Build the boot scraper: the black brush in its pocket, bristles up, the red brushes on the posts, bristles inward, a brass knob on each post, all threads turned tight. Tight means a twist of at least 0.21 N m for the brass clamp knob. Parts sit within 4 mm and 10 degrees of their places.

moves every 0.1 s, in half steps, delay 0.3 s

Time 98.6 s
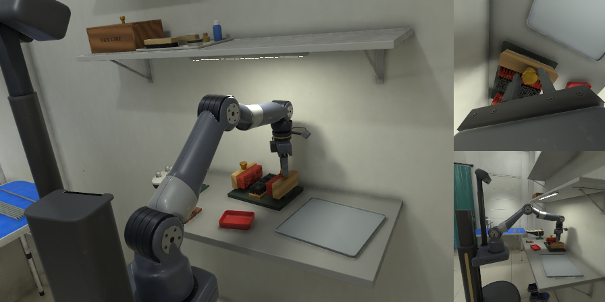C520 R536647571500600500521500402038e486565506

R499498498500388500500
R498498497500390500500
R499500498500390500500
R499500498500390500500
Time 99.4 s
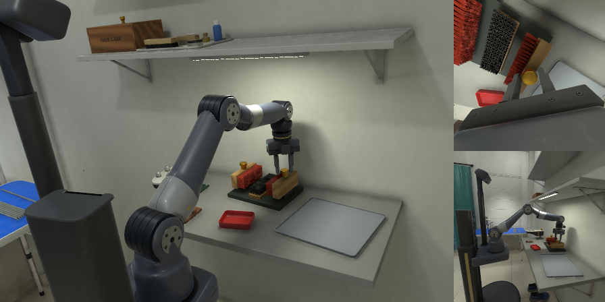C520 R536647571500600499595500532038e486565506

R499498498500388500500
R499498498501390502500
R499498498501390502500
R499498498502388499500
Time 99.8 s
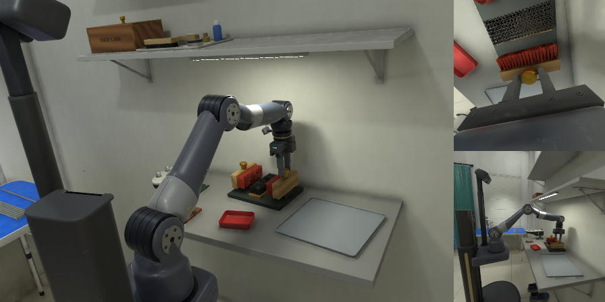C520 R536647571500600499540501592038e486565506

R499498498502390499500
R499498498500398500500
R499500498500438500500
R499498498500478500500
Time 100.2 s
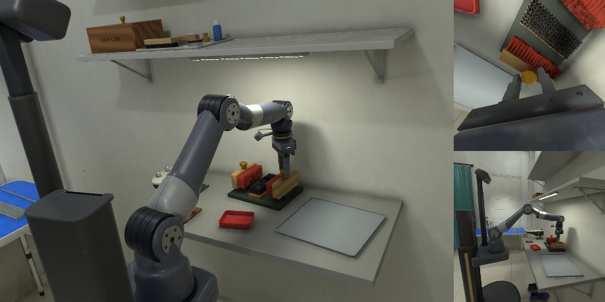C520 R536647571500600500458500591038e486565505

R499498498500496500500
hold
R499498498500508500462
R499498498500546500500
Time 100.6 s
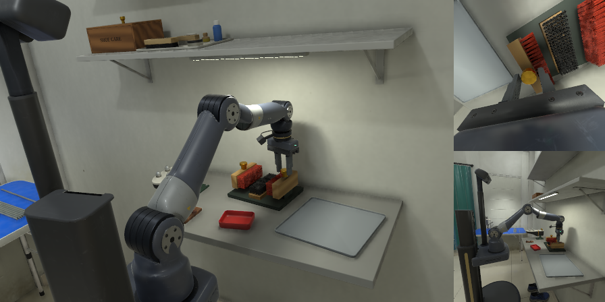C520 R536647571500600500435500576038e486565506

R499498498500588500500
R497498499500608500500
R497498499502610499500
R497498499502612499500
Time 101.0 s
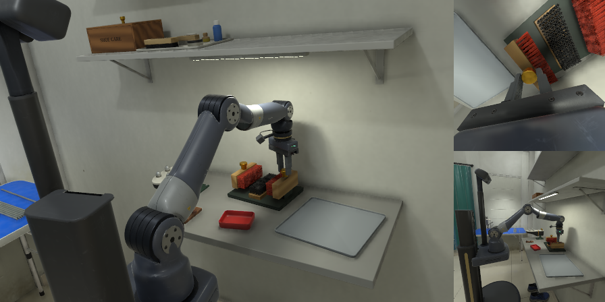C520 R536647571500600499464501593030e487565506

R497498499500610500500
R497498499500612500500
R498498501500610500500
R498498501500612500500
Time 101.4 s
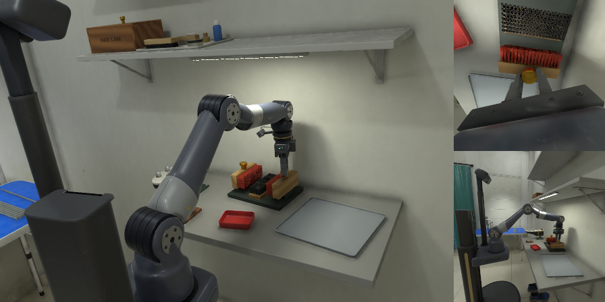C520 R536647570500600499545500589030e486565505

R498498501500612500500
R498498501500612500500
R498498501500612500500
R498498501500610500500
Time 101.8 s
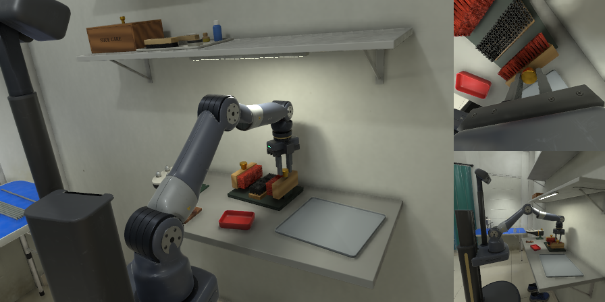C520 R536647570500600499596500527030e486565505

R498498501500612500500
R498498501499610498500
R498498501499610498500
R500498500499612498500
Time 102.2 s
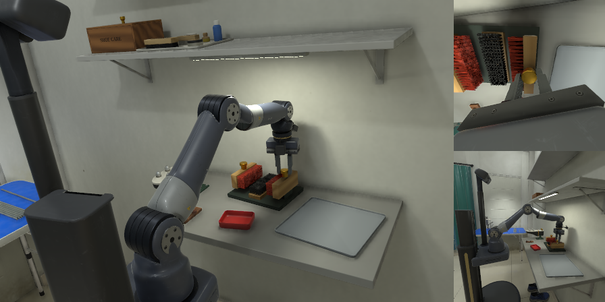C520 R536647570500600499584500446030e486565505

R500498500499612498500
R500498500499612498500
R500498500499612498500
R500498500499612498500
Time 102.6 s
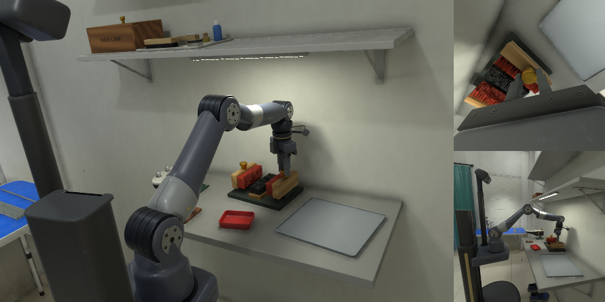C520 R536647570499600500517500401030e487565505

R500498500499612498500
R500498500499610498500
R500498500500610500500
R499498498500610500500
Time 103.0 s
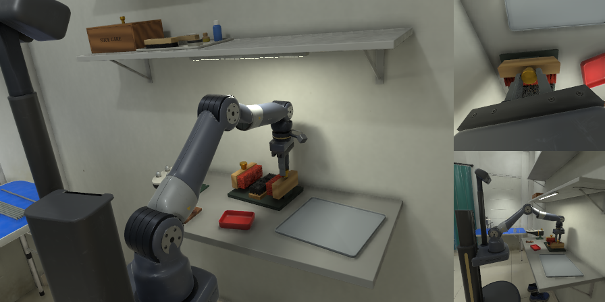C520 R536647571500600500438500422030e486565505

R499498498500610500500
R499498498500610500500
R499498498500604500500
R499498498500566500500
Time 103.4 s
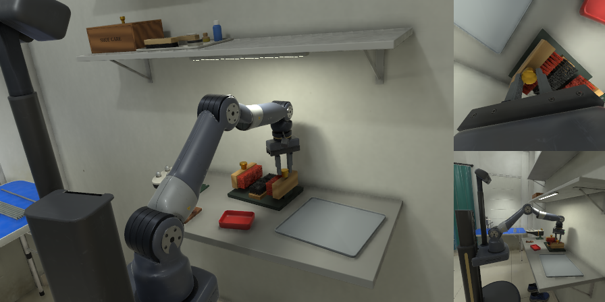C520 R536647571500600500400500493030e486565505

hold
hold
hold
R497498499500454500510
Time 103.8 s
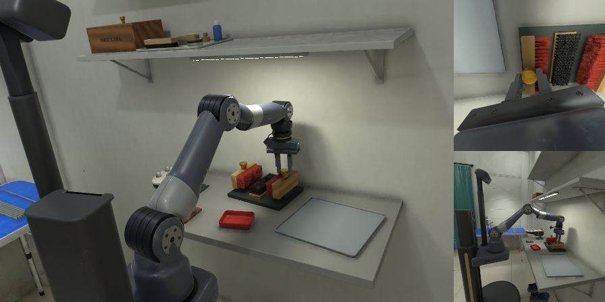C520 R536647571500600500409500542030e486565505

R497498499500408500508
R499498498500392500500
R501498497500390500500
R500498496500388500500
